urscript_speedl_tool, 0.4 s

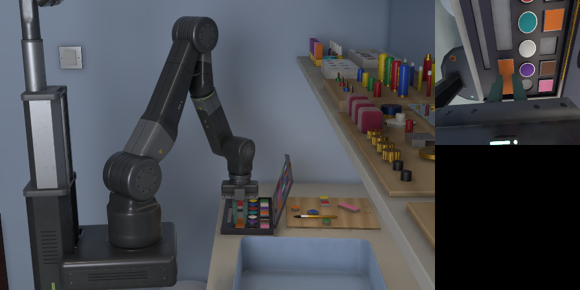R 59 701 1773, 0 100 0, 100 0 -7, 17. Base. Camera 731, 0 25 97, 100 2 0

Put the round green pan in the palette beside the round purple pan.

speedl(in_tool([-0.056, 0.053, -0.117, -0.02, 0.03, 0.02]), a=5)
rq_move(170)
set_base([0.000, 0.000, 0.000])
